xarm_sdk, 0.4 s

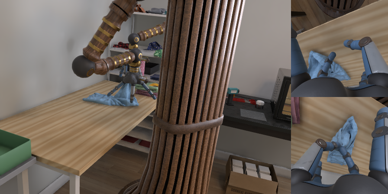R 538 -27 963, 0 0 -100, -20 98 0, 0, tips 0 -10 175, 129 0 171, 0 10 173, -115 0 177. L 329 81 894, 0 1 -100, -86 50 1, 42, tips 0 31 179, 146 0 157, 0 -30 179, -146 0 157. Base. Camera -981 888 1427, 78 -54 -32, -54 -83 9
right.set_servo_cartesian([538.5, -27.3, 963.4, -180.0, -0.1, -168.5])
right.set_gripper_position(0)
right.move_thumb(0.0, -9.6, 174.7)
right.move_index(129.0, 0.0, 171.1)
right.move_middle(0.2, 9.5, 173.5)
right.move_ring(-115.4, -0.1, 176.9)
left.set_servo_cartesian([328.8, 81.0, 893.8, 179.7, 0.2, -120.1])
left.set_gripper_position(181)
left.move_thumb(0.0, 30.8, 178.7)
left.move_index(146.4, 0.0, 157.0)
left.move_middle(0.2, -30.4, 178.8)
left.move_ring(-146.3, 0.0, 157.3)
base.move(0.0, 0.0, 0.0)

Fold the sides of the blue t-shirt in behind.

right.set_servo_cartesian([542.8, -20.2, 968.6, -180.1, -0.1, -168.5])
right.move_thumb(0.0, 5.3, 164.7)
right.move_index(129.4, 0.0, 171.0)
right.move_middle(0.2, -11.5, 158.4)
right.move_ring(-115.6, -0.1, 176.8)
left.set_servo_cartesian([327.9, 80.1, 893.2, 179.6, 0.1, -118.6])
left.set_gripper_position(182)
left.move_index(146.1, 0.0, 156.9)
left.move_middle(0.2, -29.9, 178.9)
left.move_ring(-146.6, 0.0, 157.4)
